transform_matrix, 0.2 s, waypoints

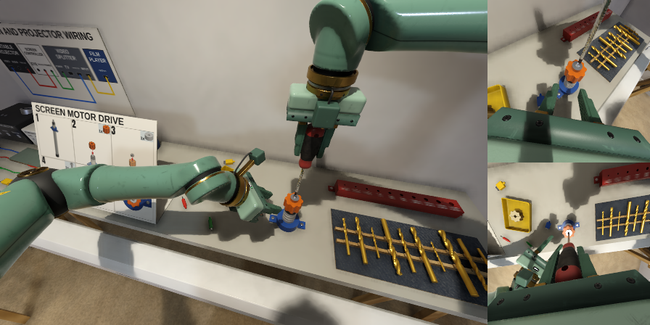R 453 -83 280, -2 0 -100, -5 -100 0, 32. L 429 -24 125, 34 -63 -70, -88 -47 0, 38. Base. Camera 146 10 525, 72 9 -69, 12 -99 0
right matrix: 0.999 -0.047 -0.017 0.453 -0.047 -0.999 -0.001 -0.083 -0.017 0.002 -1.000 0.280; gripper: 0.032
left matrix: 0.331 -0.880 0.340 0.429 -0.611 -0.475 -0.633 -0.024 0.719 0.002 -0.695 0.125; gripper: 0.038
base: 0.000 0.000 0.000

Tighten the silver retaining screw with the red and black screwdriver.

right matrix: 0.999 -0.046 -0.018 0.454 -0.046 -0.999 -0.001 -0.083 -0.018 0.002 -1.000 0.280; gripper: 0.000
